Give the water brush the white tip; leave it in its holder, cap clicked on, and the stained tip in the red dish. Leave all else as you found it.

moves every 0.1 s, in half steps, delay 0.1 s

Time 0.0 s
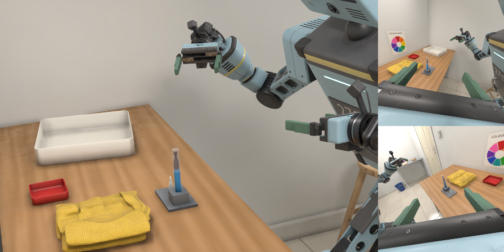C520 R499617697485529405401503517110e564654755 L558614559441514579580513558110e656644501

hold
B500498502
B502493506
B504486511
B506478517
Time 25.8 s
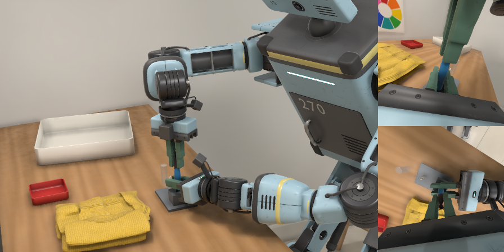C520 R483658614500600500594500466013e477610690 L480672619429514569570501572014e587655548

R500500500501434498500
R500500500500474500500
hold
R500500500500508500500
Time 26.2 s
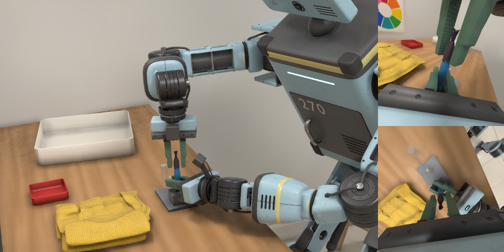C520 R484658614500600500600500496024e477611690 L480672619429514569570500572014e587655548

R500500500500548500500
R500500500500588500500e500494500
R500500500500608500500
R500498500500612500500
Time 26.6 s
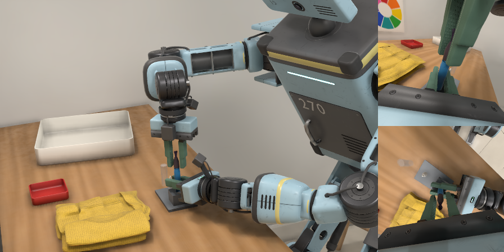C520 R484657614500600500583500445024e477610690 L480672619429514569570500572014e587655548

R500500500500612500500 L500500500
R500500500500612500500
R500500500500612500500
R500500500500612500500
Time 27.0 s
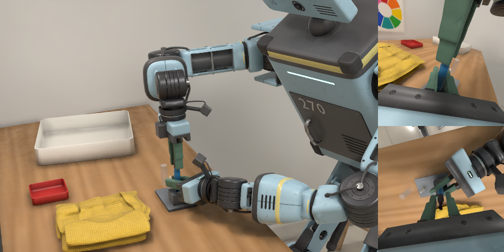C520 R484657614500600500525500403024e477611690 L480672619429514569570500572014e587655548

R500500500500612500500e500496500
R500500500500612500500
R500500500500612500500
R500500500500612500500
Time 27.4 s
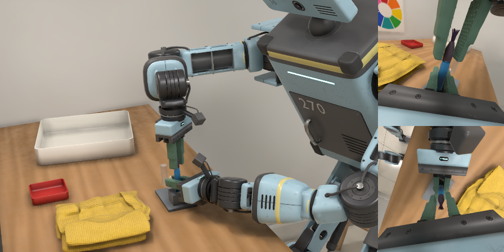C520 R484657614500600500446500416024e477610690 L480672619429514569570500572014e587655548

R500500500500610500500
R500500500500612500500
R500500500500612500500e500498500
R500500500500612500500
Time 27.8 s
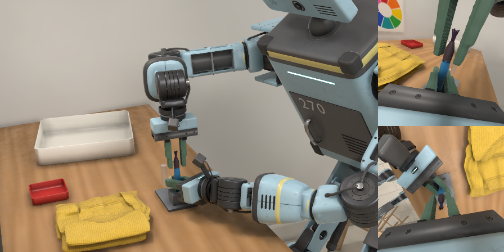C520 R484657614500600500401500483024e477611690 L480672619429514569570500572014e587655548

R500500500500612500500
R500500500500612500500
R500500500500612500500
R500500500500612500500e499494502
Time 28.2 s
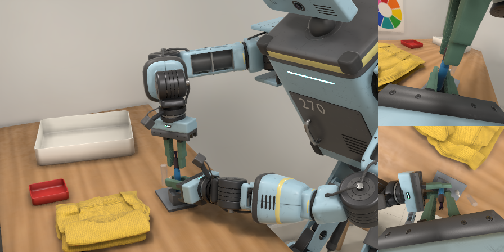C520 R483657614500600500428500569024e477612690 L479672619429514569570500572014e587655548

R500500500502612501500
R500500500500612500500
R500500500500612500500
R500500500500612500500
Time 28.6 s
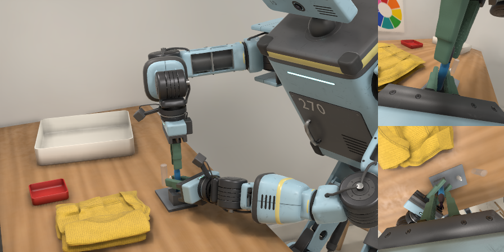C520 R484658614500600500492500600024e477611690 L480672619429514569570500572014e587655548

R500500500500612500500
R502500501500612500500
R500500500500612500500
R500500500500604500500
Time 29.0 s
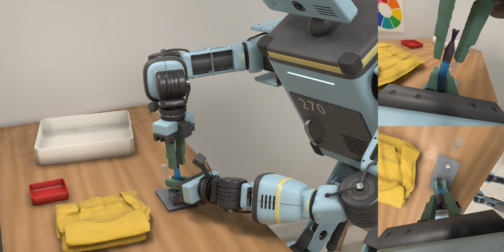C520 R484657614500600500576500565024e477612690 L480672619429514569570500572014e587655548

R500500500500566500500
R500500500
hold
R500500500500500500476
